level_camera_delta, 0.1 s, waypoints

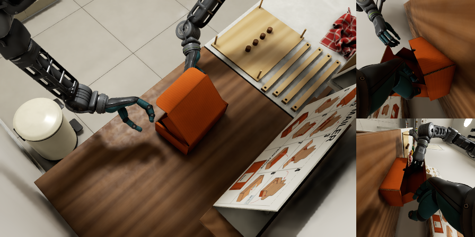R -62 950 435, 65 46 -60, 75 -25 62, 34, tips 15 22 125, 21 71 126, 4 71 125, -13 72 121. L 153 979 593, 72 31 -62, 64 5 77, 0, tips 15 -36 123, 22 -48 124, 4 -49 125, -12 -50 121. Base. Camera 1079, 5 90 43, 100 -5 0

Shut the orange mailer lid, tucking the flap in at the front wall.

R501465492543509495501t500500500i500500500m500500500r500500500 L501500499500500501500t505483494i499511495m500503499r501502499
